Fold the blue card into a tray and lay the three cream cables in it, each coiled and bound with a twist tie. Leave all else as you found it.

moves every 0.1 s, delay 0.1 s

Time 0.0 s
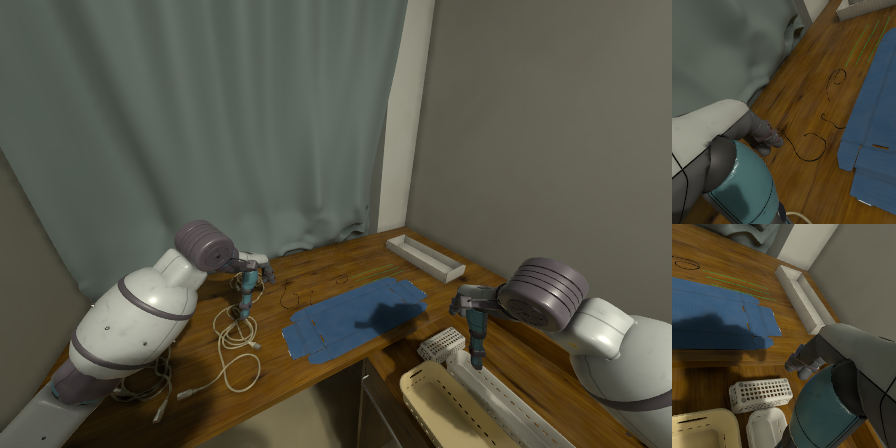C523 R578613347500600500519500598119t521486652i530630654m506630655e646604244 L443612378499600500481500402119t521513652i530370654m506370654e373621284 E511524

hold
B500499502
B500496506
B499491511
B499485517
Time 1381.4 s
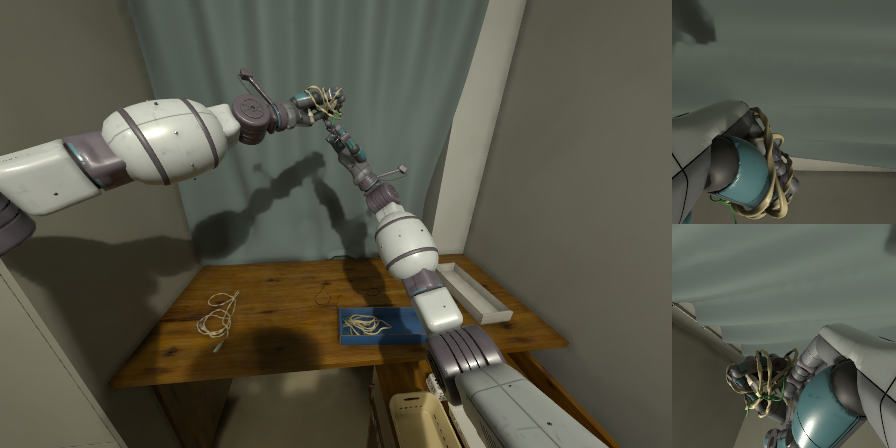C522 R499499421448426457456480587026t522526653i522590654m509554593e560602324 L499478428591459508494467406000t516443652i530443653m505435656e380524313 E500523

R498515494487507509500 L501510499500500502500
R499514494487507509500 L500510499500500503500
R498514494486507509500 L500509499500500503500
R498515494486507508500 L500510500500500502500
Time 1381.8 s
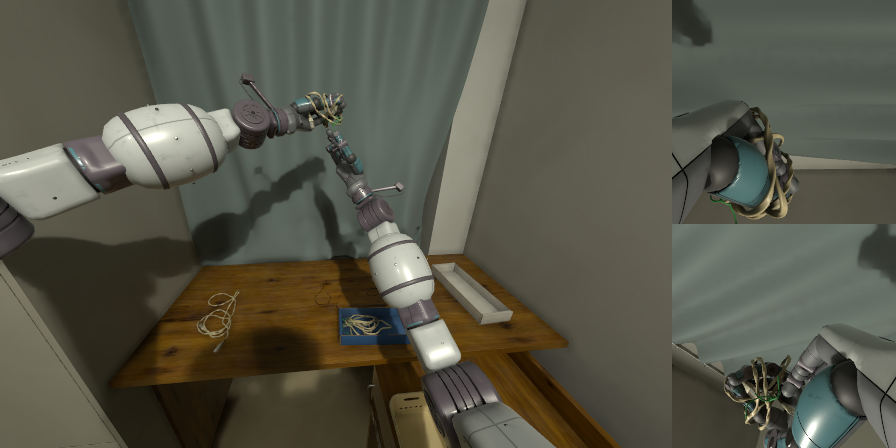C522 R499505419456413480469494595026t522526653i522590654m509554593e558618315 L500483427592462508495468406000t516443652i530443653m505435656e379525313 E500523

R497514493487507508500 L501510500500500502500
R497513494487507509500 L501510500500500502500
R497512494488507509500 L500509499501500502500
R498508496492504505500 L499505499
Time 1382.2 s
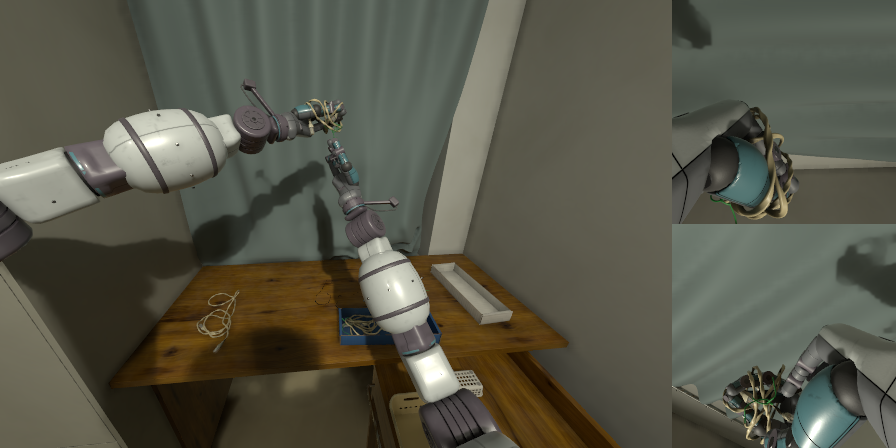C522 R498510417464407500478508597026t522526653i522590654m509554593e556628307 L500487427593465508496467406000t516443652i530443653m505435656e378526312 E500523

L499502500500500501500
hold
hold
hold
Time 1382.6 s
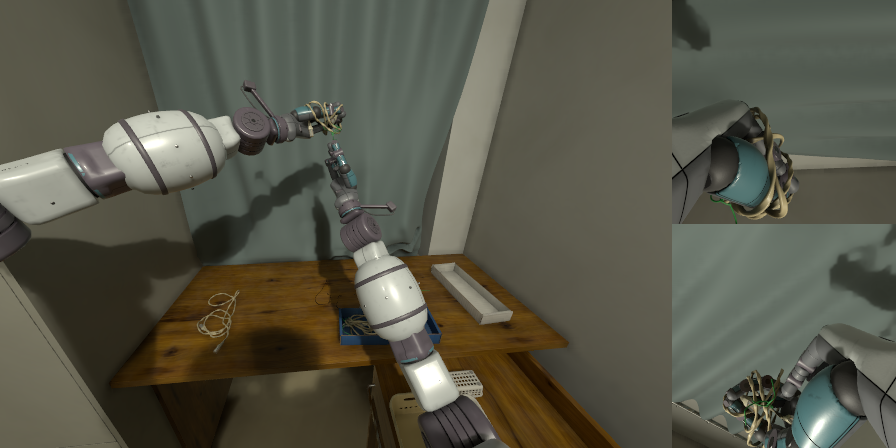C522 R498512417469405507481514597026t522526653i522590654m509554593e555630305 L500488427594466508496468405000t516443652i530443653m505435656e378526312 E500523

hold
R499499500 L499499499
R499499500
hold
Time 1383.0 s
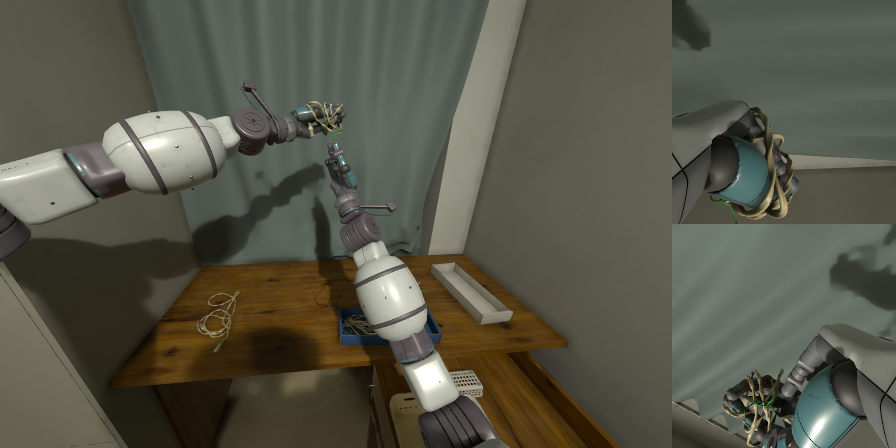C522 R498512417468405507481514597026t522526653i522590654m509554593e555630305 L500488427594466508496468405000t516443652i530443653m505435656e378526312 E500523

hold
L500500500
hold
R499498501498498501500
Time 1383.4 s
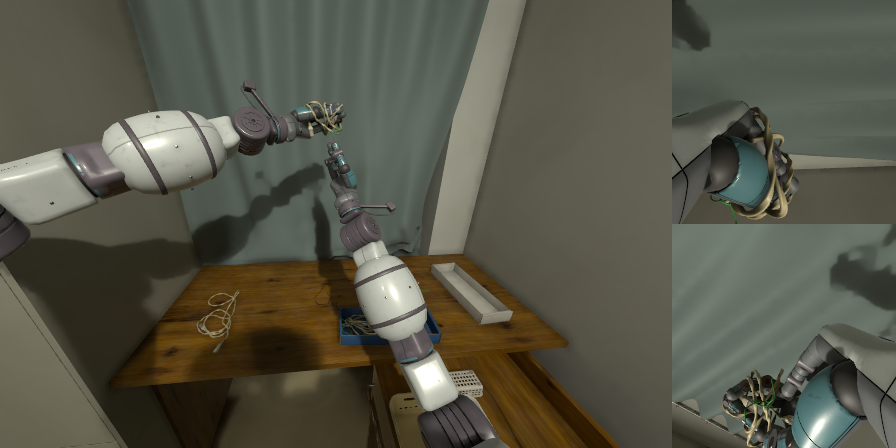C522 R498512417468405507481514597026t522526653i522590654m509554593e555630305 L500488427594466508496468405000t516443652i530443653m505435656e378526312 E500523

R498495504494493502500
R498493505492490503500
R499493506493491502500
R498493505496494501500e524482511
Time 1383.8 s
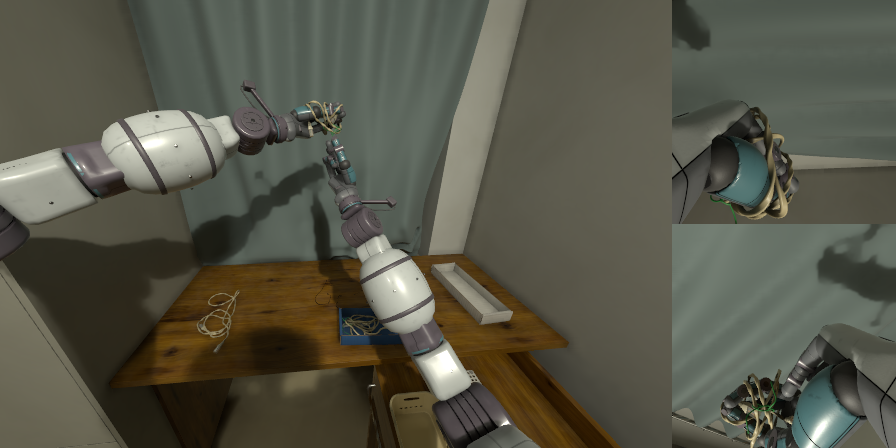C522 R497510419471405512471520594026t522526653i522590654m509554593e563626308 L500488427594466508496468405000t516443652i530443653m505435656e378526312 E500523

R497491504
R495491503
R496490503499500500500
R497493502
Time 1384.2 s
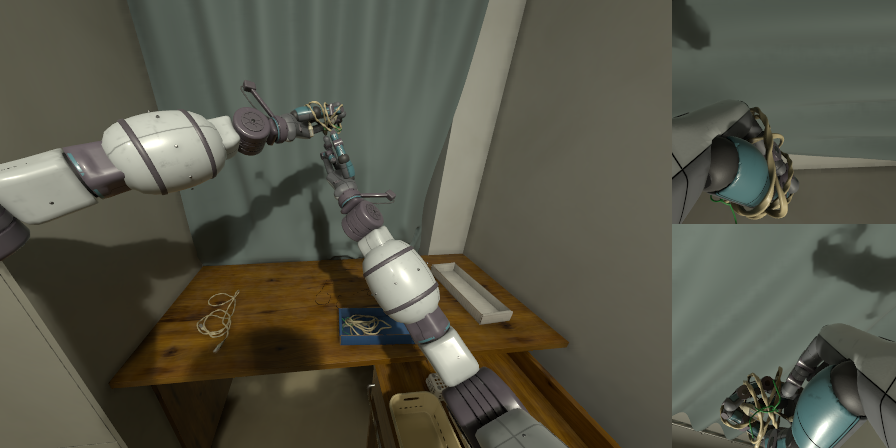C522 R496506420471405513468522592026t522526653i522590654m509554593e568620312 L500488427594466508496468405000t516443652i530443653m505435656e378526312 E500523

R499496501
hold
hold
hold
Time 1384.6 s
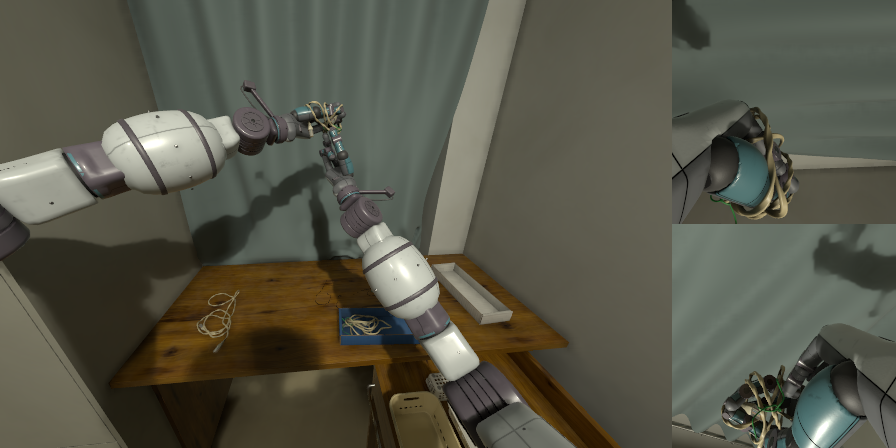C522 R495505421471405514468523592026t522526653i522590654m509554593e569618314 L500488427594466508496468405000t516443652i530443653m505435656e378526312 E500523

R500500500
Rt499502500i500497500
R501500500t500504500i501496500e504498500
Ri501496500e504498500
Rt500503500i500496500
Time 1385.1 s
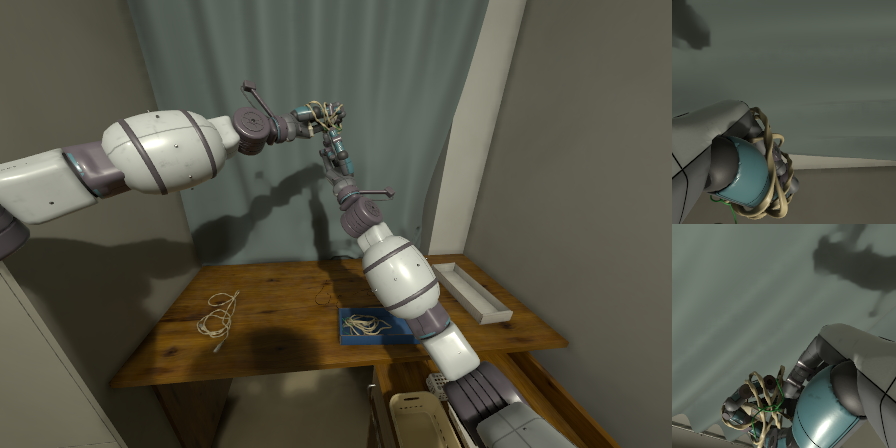C522 R496505421471405514468523592024t521527653i522588655m509554593e570618314 L500488427594466508496468405000t516443652i530443653m505435656e378526312 E500523

Rt500503500i500496500
Ri500496500
Rt500503500i501496500
Ri501496500
